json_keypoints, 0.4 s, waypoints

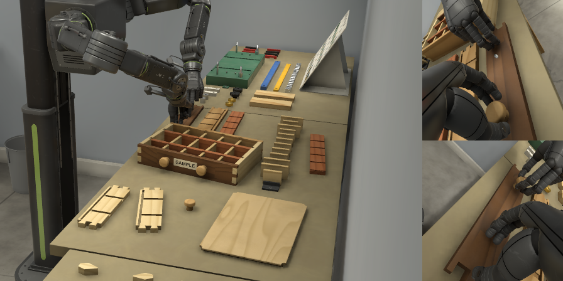R 380 -104 25, 0 -6 -100, 0 100 -6, 38, tips 13 14 104, 20 65 105, 5 64 105, -8 34 56, -18 33 50. L 377 64 38, -1 1 -100, -34 94 1, 28, tips 11 -19 104, 20 -59 105, 5 -60 105, -8 -36 48, -18 -35 43. Base. Camera 883 -1866 720, -20 91 -38, 97 23 4
{"right": {"points": [380.0, -96.9, 144.9, 380.2, -133.5, 26.9, 380.3, -75.4, 23.3], "thumb": [12.6, 13.7, 104.4], "index": [19.9, 65.0, 105.0], "middle": [5.4, 64.0, 105.0], "ring": [-8.3, 33.8, 55.8], "little": [-18.2, 32.9, 50.2]}, "left": {"points": [378.9, 63.1, 157.8, 369.3, 86.9, 38.2, 385.5, 41.8, 37.5], "thumb": [11.5, -18.8, 104.3], "index": [20.4, -59.3, 105.4], "middle": [5.5, -59.6, 105.5], "ring": [-8.4, -35.5, 47.8], "little": [-18.3, -34.7, 43.1]}, "base": [0.0, 0.0, 0.000]}

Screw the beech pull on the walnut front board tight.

{"right": {"points": [381.7, -96.8, 138.4, 380.6, -136.5, 21.2, 381.0, -75.8, 16.4], "thumb": [12.7, 13.7, 104.4], "index": [20.0, 69.0, 105.4], "middle": [5.4, 66.6, 106.0], "ring": [-8.8, 33.8, 55.4], "little": [-17.9, 32.4, 49.7]}, "left": {"points": [382.3, 64.2, 157.8, 359.2, 72.8, 37.9, 404.6, 56.3, 37.7], "thumb": [11.8, -19.7, 104.4], "index": [20.5, -59.1, 105.4], "middle": [5.4, -59.3, 105.2], "ring": [-7.9, -34.9, 47.9], "little": [-17.6, -34.0, 43.6]}, "base": [-0.2, 0.5, 0.000]}
